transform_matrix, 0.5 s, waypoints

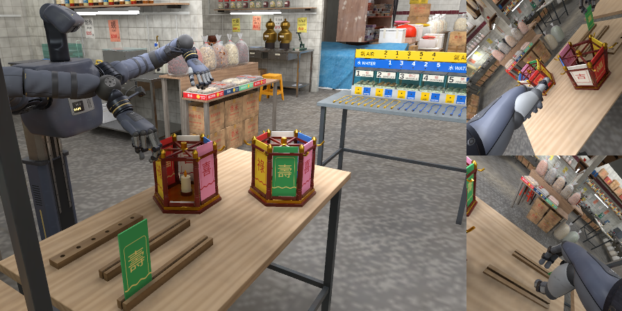R 595 -276 277, 6 -1 -100, 98 -21 6, 30, tips 15 24 124, 24 69 125, 6 69 125, -10 41 66, -21 40 59. L 455 333 351, 0 0 -100, -86 51 0, 0, tips 64 -96 80, 22 -63 93, 5 -64 98, -12 -60 93, -30 -54 80. Base. Camera 1205 -1152 652, -34 87 -34, 93 36 -1
right matrix: 0.206 0.977 0.061 0.595 0.978 -0.206 -0.008 -0.276 0.004 0.061 -0.998 0.277; gripper: 0.030; thumb: 0.015 0.024 0.124; index: 0.024 0.069 0.125; middle: 0.006 0.069 0.125; ring: -0.010 0.041 0.066; little: -0.021 0.040 0.059
left matrix: -0.513 -0.859 0.003 0.455 -0.859 0.513 0.001 0.333 -0.002 -0.002 -1.000 0.351; gripper: 0.000; thumb: 0.064 -0.096 0.080; index: 0.022 -0.063 0.093; middle: 0.005 -0.064 0.098; ring: -0.012 -0.060 0.093; little: -0.030 -0.054 0.080
base: 0.000 0.000 0.000

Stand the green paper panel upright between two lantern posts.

right matrix: 0.208 0.976 0.064 0.677 0.978 -0.208 -0.010 -0.462 0.003 0.065 -0.998 0.278
left matrix: -0.513 -0.859 0.003 0.455 -0.859 0.513 0.002 0.333 -0.003 -0.002 -1.000 0.351; ring: -0.012 -0.059 0.093
